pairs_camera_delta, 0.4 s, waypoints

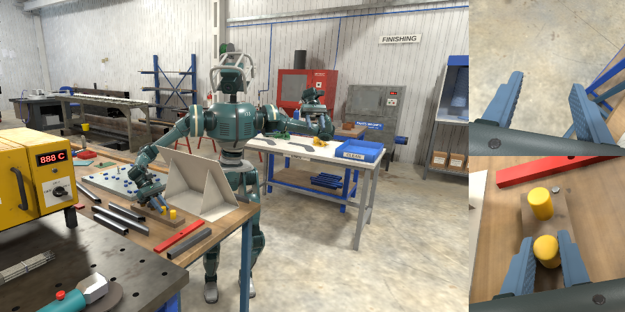R -307 228 1231, 64 73 -24, -56 23 -80, 24. L 363 -129 1262, -2 81 -58, -100 -3 -1, 49. Base. Camera 619, 2 -96 -28

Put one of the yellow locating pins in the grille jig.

R: position x=+1 y=-78 z=-22 rotation rx=-0.9 ry=+0.2 rz=-0.5 grip=-24 | base forward=+0 left=+0 turn_left=+0.0
